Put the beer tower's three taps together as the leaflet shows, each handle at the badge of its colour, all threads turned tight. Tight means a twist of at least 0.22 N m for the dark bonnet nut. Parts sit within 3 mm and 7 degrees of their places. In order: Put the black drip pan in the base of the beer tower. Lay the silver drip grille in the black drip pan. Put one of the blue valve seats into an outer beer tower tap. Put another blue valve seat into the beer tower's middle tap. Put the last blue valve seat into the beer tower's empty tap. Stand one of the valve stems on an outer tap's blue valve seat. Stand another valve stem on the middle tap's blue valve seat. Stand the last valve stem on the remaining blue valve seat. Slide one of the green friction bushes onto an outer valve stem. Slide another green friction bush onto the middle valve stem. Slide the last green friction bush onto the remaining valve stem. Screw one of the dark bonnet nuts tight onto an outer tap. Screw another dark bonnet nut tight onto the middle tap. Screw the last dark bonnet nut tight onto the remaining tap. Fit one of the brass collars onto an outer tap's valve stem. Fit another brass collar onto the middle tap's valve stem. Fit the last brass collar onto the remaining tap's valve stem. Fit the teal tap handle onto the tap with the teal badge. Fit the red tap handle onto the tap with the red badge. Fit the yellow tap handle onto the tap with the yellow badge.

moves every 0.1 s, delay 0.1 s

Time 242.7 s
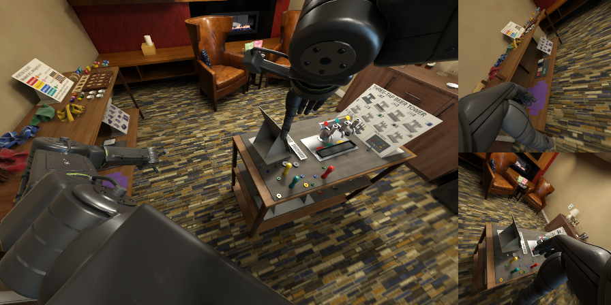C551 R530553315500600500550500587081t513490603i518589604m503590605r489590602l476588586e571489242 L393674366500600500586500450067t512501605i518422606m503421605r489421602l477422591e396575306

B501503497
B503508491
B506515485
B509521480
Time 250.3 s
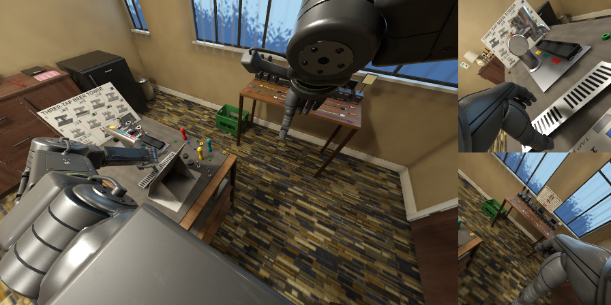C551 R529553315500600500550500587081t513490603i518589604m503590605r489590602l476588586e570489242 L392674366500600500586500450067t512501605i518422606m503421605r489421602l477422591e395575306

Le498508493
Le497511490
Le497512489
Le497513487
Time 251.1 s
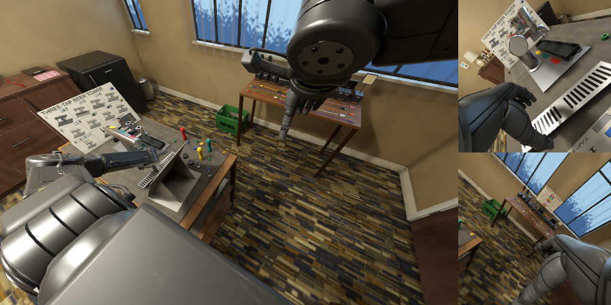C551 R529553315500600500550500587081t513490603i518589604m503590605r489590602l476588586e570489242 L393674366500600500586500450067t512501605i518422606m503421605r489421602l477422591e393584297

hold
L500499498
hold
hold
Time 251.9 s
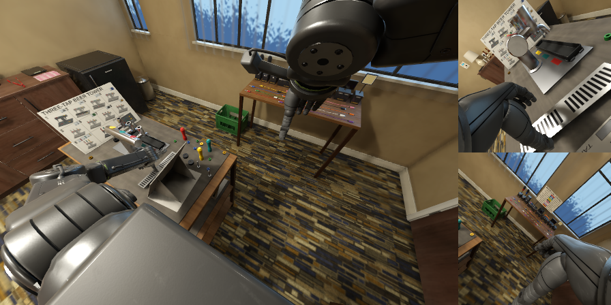C551 R529553315500600500550500587081t513490603i518589604m503590605r489590602l476588586e570489242 L391676369500600499587500450067t512501605i518422606m503421605r489421602l477422591e395589296

L500513500
hold
L500500498501500500500
hold
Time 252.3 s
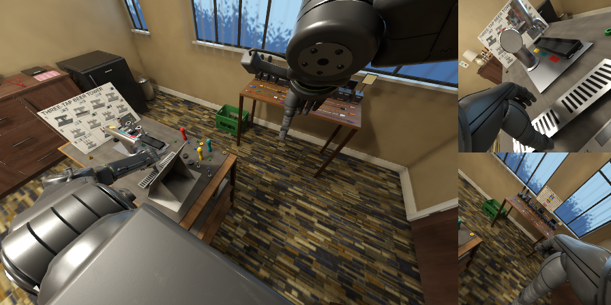C551 R529553315500600500550500587081t513490603i518589604m503590605r489590602l476588586e570489242 L390679369500600500587500450067t512501605i518422606m503421605r489421602l477422591e397592296

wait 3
L500499499
hold
L500499498
hold
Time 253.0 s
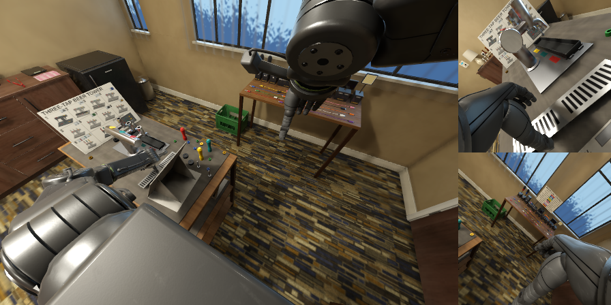C551 R529553315500600500550500587081t513490603i518589604m503590605r489590602l476588586e570489242 L390679369500600500587500450067t512501605i518422606m503421605r489421602l477422591e397592296

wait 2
L500507499
L501515499
L501519498
L501518499
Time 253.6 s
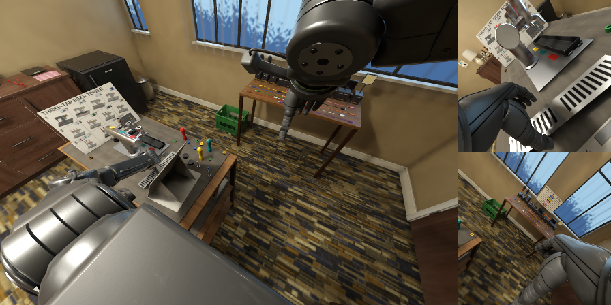C551 R529553315500600500550500587081t513490603i518589604m503590605r489590602l476588586e570489242 L390684369500600500587500450067t512501605i518422606m503421605r489421602l477422591e400596296

L501516499
L501513498
L501507498
hold
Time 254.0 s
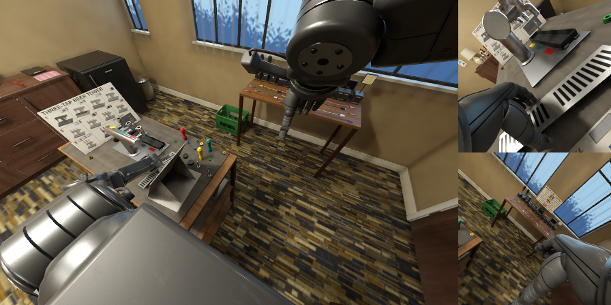C551 R529553315500600500550500587081t513490603i518589604m503590605r489590602l476588586e570489242 L390689369500600500587500450067t512501605i518422606m503421605r489421602l477422591e404600296

hold
hold
Lt500496500i500503500m500505500r500504500l500505501
hold
Lt500496500i500503500m500505500r500504500l499505500
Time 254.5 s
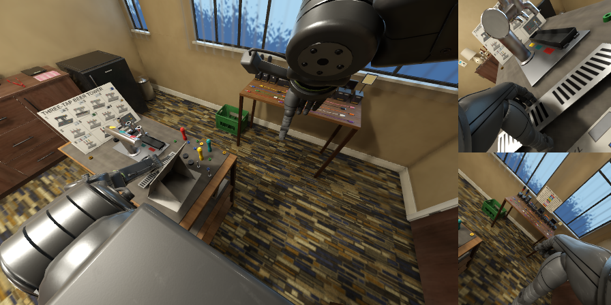C551 R529553315500600500550500587081t513490603i518589604m503590605r489590602l476588586e570489242 L390689369500600500587500450061t512498605i518424606m503424605r489424602l478428592e404600296

Lt500496500i500503500m500505500r500504500l499501499
Lt500496500i500503500m500505500r500504500
Lt500496500i500503500m500505500r500504500l500503500
Lt500496500i500503500m500505500r500505500l500505500
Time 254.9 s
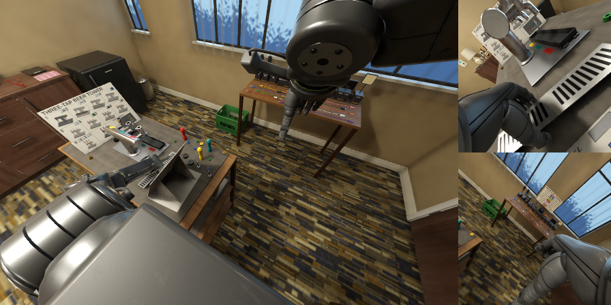C551 R529553315500600500550500587081t513490603i518589604m503590605r489590602l476588586e570489242 L390689369500600500587500450052t512493605i518427606m503430606r489428602l477430592e404600296

Lt500496500i500503500m500505500r500505500l500505500
Lt500496500i500504500m500505500r500505500l500504500
Lt500496500i500504500m500505500r500505500l500505500
Lt500496500i500504500m500506500r500505500l500505500
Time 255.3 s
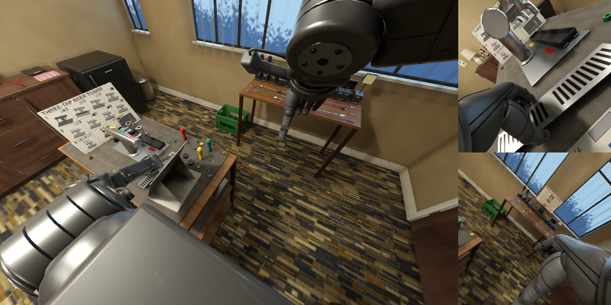C551 R529553315500600500550500587081t513490603i518589604m503590605r489590602l476588586e570489242 L390689369500600500587500450043t512489605i518432606m503436606r489434603l477437592e404600296

Lt500501500i500505500m500506500r500500499l500505500
Li500505500m500501500l500505500
Li500506500r500499500l500505500
Lt500499500i500506500l500500499
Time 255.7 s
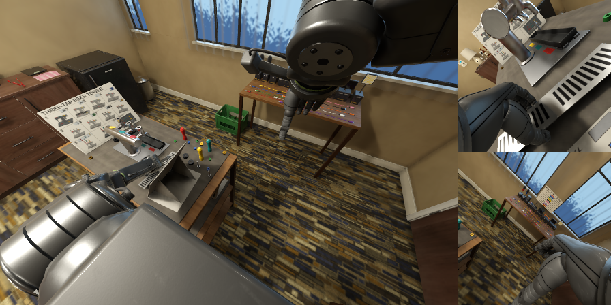C551 R529553315500600500550500587081t513490603i518589604m503590605r489590602l476588586e570489242 L390689369500600500587500450041t512491605i518437606m503439606r489434602l477443592e404600296

Lt500496500i500502499m500503499l500501500
Lt501491499i500503499m500504499r500501500
Lt501490499i500503499l500500501
L501492501i500504499r500501500l500501500
L502480504500501500500t500492499i500505499m500503499r500501500
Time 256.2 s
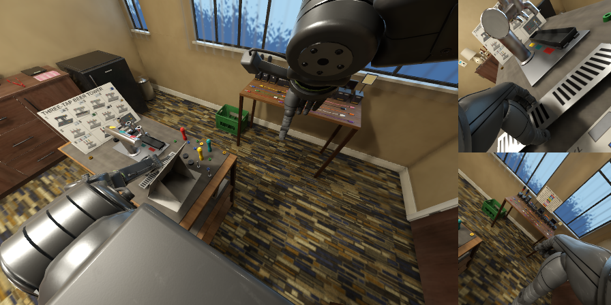C551 R529553315500600500550500587081t513490603i518589604m503590605r489590602l476588586e570489242 L390689369500600500587500450038t513489604i518438605m503440606r489435602l477443592e404600296

L505464511500503500500
L512451522500507500500r500501500
L519442530500510500500
L524438532500512499500
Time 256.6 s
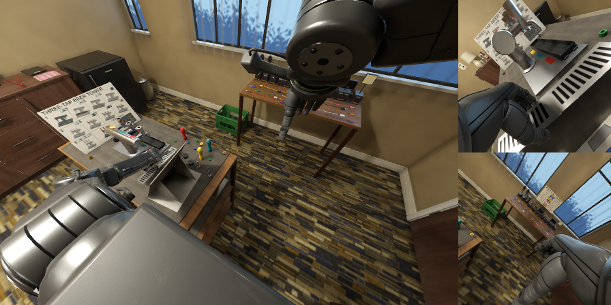C551 R529553315500600500550500587081t513490603i518589604m503590605r489590602l476588586e570489242 L393677374499600500584500446037t513489604i518438605m503440605r489436602l477443592e399592298

L529437530500514499500
L534438527500515499500
L540439523501515500500
L545441518501516500500e499480513
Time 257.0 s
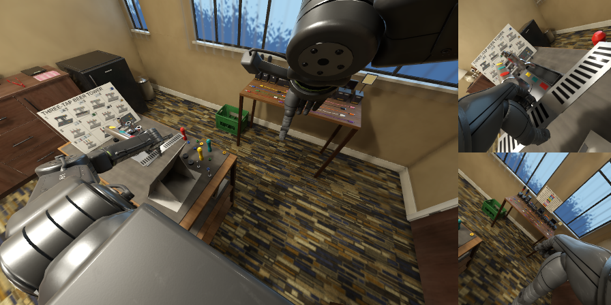C551 R529553315500600500550500587081t513490603i518589604m503590605r489590602l476588586e570489242 L404655385500600500574500432037t513489604i518438605m503440605r489436602l477443592e396583303

L550445512500517499500e501483513
L555448507500518499500t498492500r500501500l501501500
L559453501500518499500
L564458495500519499500e507494512
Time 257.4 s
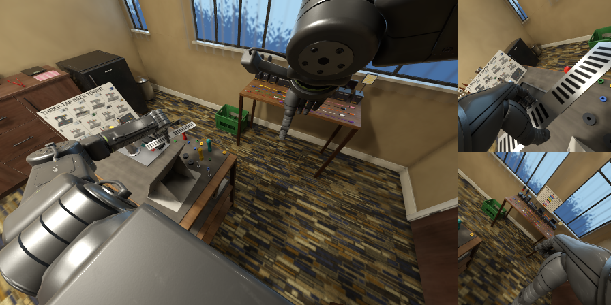C551 R529553315500600500550500587081t513490603i518589604m503590605r489590602l476588586e570489242 L422635390500600500558500419037t512489604i518438605m503440605r489436602l477443592e397577307

L566464489500519499500e508489515
L568469483500519499500e510487517
L569476477500519499500e511487517
L569483472500519499500e514495516
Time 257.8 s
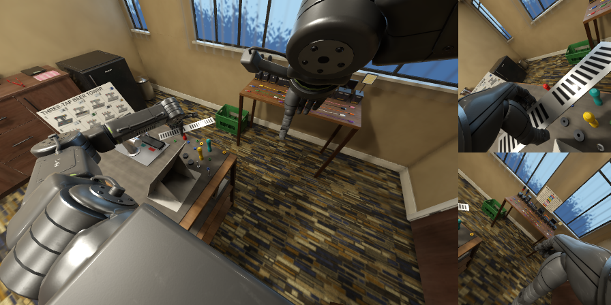C551 R529553315500600500550500587081t513490603i518589604m503590605r489590602l476588586e570488242 L446623386500600500537500407038t512490605i518438605m503440605r489436602l477444592e400573312

L568490468500519499500e516495517
L567497464500519499500t501492499i500504500r500502500e517494518
L566503461500519499500e520493520
L563510458500518499500e523497520
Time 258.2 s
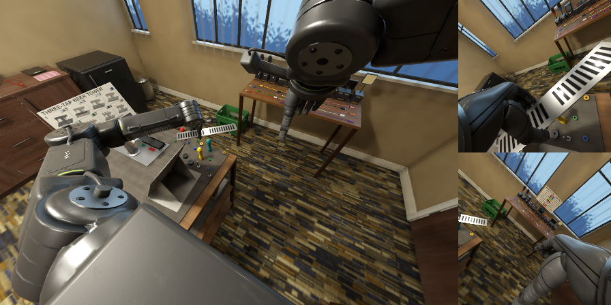C551 R529553315500600500550500587081t513490603i518589604m503590605r489590602l476588586e570489242 L470620375500600501515501401038t512489605i518438605m503440605r489436602l477444592e406572318

L559518455499517499500e526504518
L554526453499517500500e527511515
L547533452499516500500e526518511
L539540451500515499500e524523506
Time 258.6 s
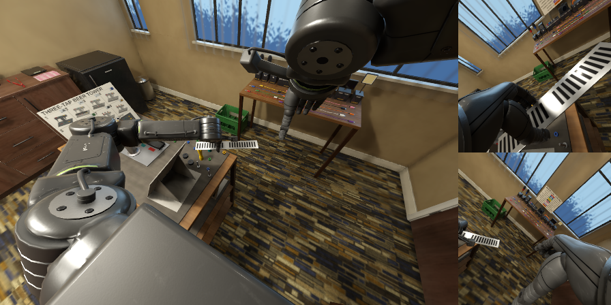C551 R529553315500600500550500587081t513490603i518589604m503590605r489590602l476588586e569489242 L490628359499600500494500400037t513489604i518438606m503440605r489437603l477444592e415575324

L530547452500514499500l499500500
L521552455500513499500
L512549462500511499500
L505541471500508499500
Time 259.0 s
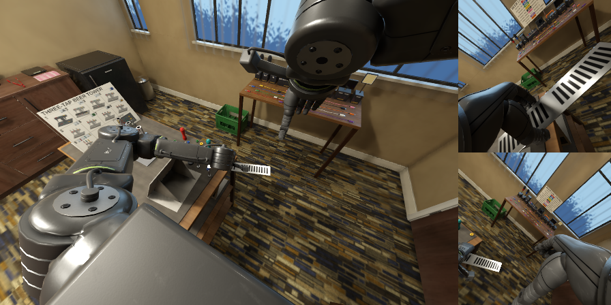C551 R529553315500600500550500587081t513490603i518589604m503590605r489590602l476588586e569488242 L500645343500600500477500403037t513489604i518438606m503440605r489437603l477444592e421585323

L501528481500505500500
L500514490
L500504495
hold
